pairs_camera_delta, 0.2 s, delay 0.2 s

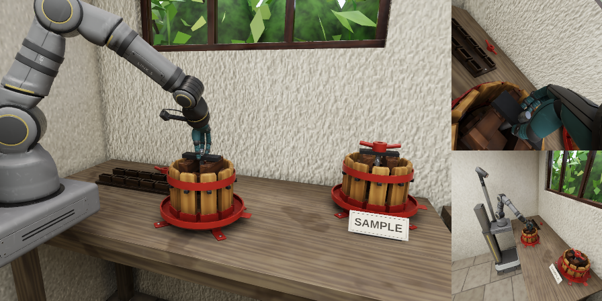R -70 10 900, -1 97 26, 33 -24 91, 26, tips 13 16 104, 21 55 105, 6 55 105. Base. Camera 444, 0 -97 -26

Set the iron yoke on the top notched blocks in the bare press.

position x=+0 y=+1 z=+0 grip=-15 thumb thumb_x=+2 thumb_y=+19 thumb_z=-5 index index_x=-2 index_y=-9 index_z=-3 middle middle_x=-1 middle_y=-9 middle_z=-4 | base forward=+0 left=+0 turn_left=+0.0
